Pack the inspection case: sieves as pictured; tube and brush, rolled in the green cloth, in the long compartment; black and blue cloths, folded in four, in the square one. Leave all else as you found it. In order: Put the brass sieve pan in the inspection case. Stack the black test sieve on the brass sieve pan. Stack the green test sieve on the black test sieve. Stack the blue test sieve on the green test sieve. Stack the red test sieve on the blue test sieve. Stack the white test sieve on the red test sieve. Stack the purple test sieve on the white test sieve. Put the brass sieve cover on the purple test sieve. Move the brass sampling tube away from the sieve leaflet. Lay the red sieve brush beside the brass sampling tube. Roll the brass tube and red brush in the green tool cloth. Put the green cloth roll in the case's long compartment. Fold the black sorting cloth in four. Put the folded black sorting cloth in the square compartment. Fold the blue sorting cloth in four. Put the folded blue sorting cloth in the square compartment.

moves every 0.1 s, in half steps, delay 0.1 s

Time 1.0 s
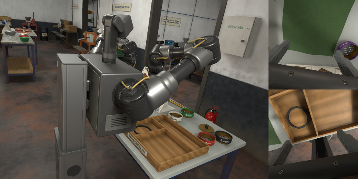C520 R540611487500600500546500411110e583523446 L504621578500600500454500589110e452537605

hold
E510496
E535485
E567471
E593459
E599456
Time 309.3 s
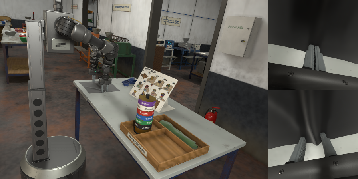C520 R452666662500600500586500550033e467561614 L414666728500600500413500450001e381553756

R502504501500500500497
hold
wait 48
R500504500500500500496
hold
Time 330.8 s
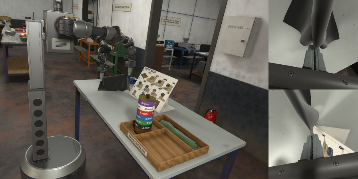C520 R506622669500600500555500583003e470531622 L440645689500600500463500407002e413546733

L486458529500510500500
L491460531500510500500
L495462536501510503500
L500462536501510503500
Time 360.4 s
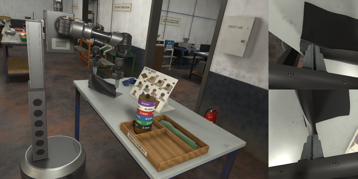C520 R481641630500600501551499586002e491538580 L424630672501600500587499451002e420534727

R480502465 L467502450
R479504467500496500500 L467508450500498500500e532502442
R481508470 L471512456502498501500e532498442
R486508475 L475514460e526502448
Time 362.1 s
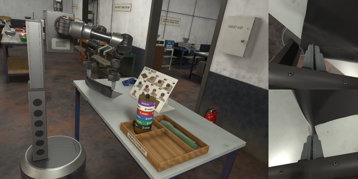C520 R476643622500600501548500588002e492539573 L416633660500600500588500452002e427537713

R511494528 L516502539500504500500
R512496533498504499500 L520502548500506500500
R515498537498506499500 L525504553
R518498540 L526506556500504500500
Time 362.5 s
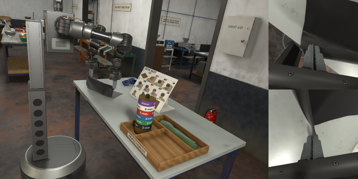C520 R478642627500600500550500586002e491539577 L419633667500600500586500449002e424536719

R518500540501504498500 L524508555
R517506542 L524514555500504500500
R517514542500502500500 L523518552
R516520539500502500500 L520526548500502500500
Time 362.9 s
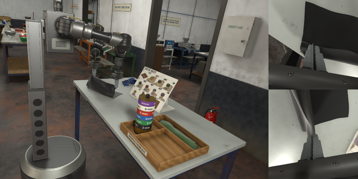C520 R481643636500600500552500585002e489541586 L425636679500600500585500447002e417536731

R517524538 L518530545e478512525
R516528535 L519536541500502500500e481516520
R515532532 L520538539e482518518
R517532529 L519540537e485522512
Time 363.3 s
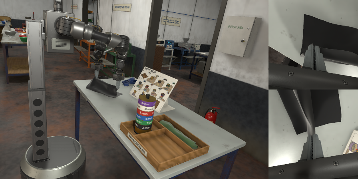C520 R484648643500600500553500585002e485545593 L429643687500600500584500446002e413539735

R516534526 L519544534e487526509
R517534524 L518546531e489530504
R513534522 L517548529e490530502
R513534518 L515548523e495528497
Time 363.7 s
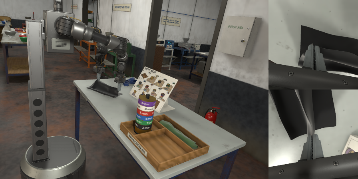C520 R488655648500600500553500585002e481550599 L432652694500600500584500446002e410544736

R510532516 L512546520
R508528511 L511542514
R505524507 L507536513
R504518506 L505526507
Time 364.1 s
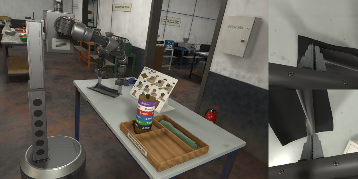C520 R489661650500600500553500585002e478554603 L435660697500600500584500446002e409550735

R503514504 L503518504
R502508501 L500510500
hold
hold
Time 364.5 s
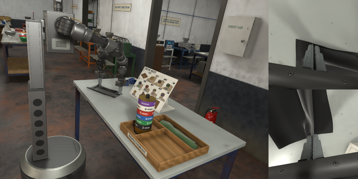C520 R489663651500600500553500585002e477556604 L435663697500600500584500446002e409551735

L500500500
hold
R499496497 L498494499
R496488494 L495484493
R493480487 L489472486
R489472481e522472478 L485462477
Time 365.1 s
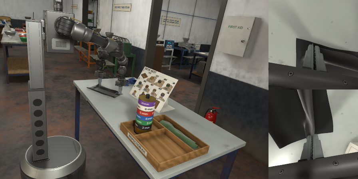C520 R489661650500600500553500585002e478554602 L434661697500600500584500446002e409550735

R485468477 L481454470
R485464472 L479450467
R480466469 L476452463
R481466468 L475452461
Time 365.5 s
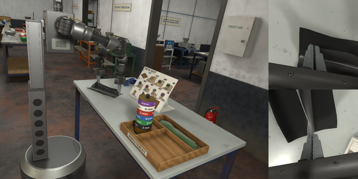C520 R486655646501600500553499585002e483548596 L431652691501600500584499446002e411545736

R479468467 L472456459
R479468467 L473456457e523470480
R479470467 L473458457e524472479
R478474464 L471460456
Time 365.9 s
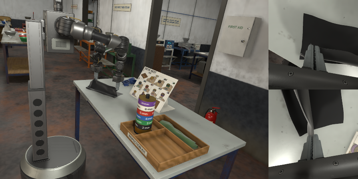C520 R483650640501600500553500585002e486545590 L426644684501600500584499446002e413542734

R479478462 L470468453
R475482460 L467474450
R473488457 L466484447
R472496454 L465494444
